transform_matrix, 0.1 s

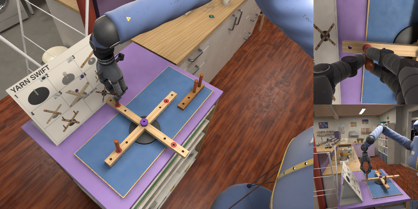R 880 103 154, -2 1 -100, -99 10 2, 3, tips 0 -12 177, 15 10 178, -15 17 178. Camera 408 523 908, 31 -50 -81, -85 -53 0
matrix: -0.098 -0.995 -0.020 0.880 -0.995 0.098 0.006 0.103 -0.004 0.020 -1.000 0.154; gripper: 0.003; thumb: 0.000 -0.012 0.177; index: 0.015 0.010 0.178; middle: -0.015 0.017 0.178

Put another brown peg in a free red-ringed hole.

matrix: -0.098 -0.995 -0.019 0.881 -0.995 0.098 0.006 0.103 -0.004 0.019 -1.000 0.146; gripper: 0.000; thumb: 0.000 -0.010 0.176; index: 0.015 0.009 0.177; middle: -0.015 0.013 0.177
